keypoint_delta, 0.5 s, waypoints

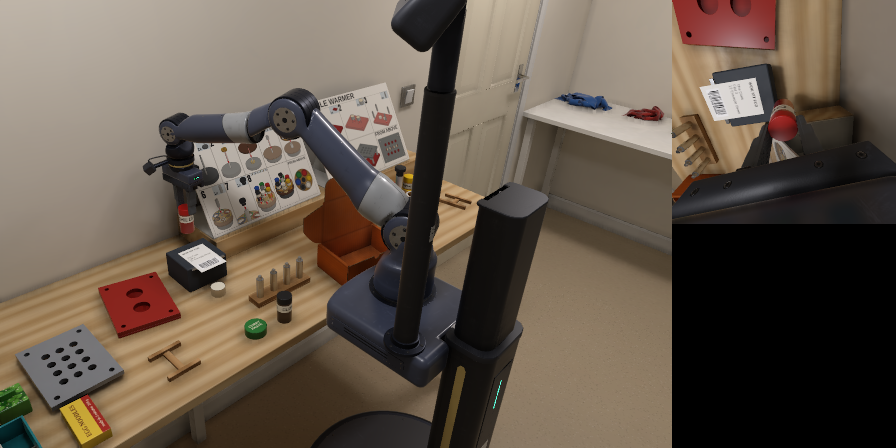R -373 726 1298, 1 100 1, -80 0 60, 37. Base. Camera 902, 2 50 86, 100 -5 0

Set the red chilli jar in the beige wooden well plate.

R680454579494501513504501482 B500500500
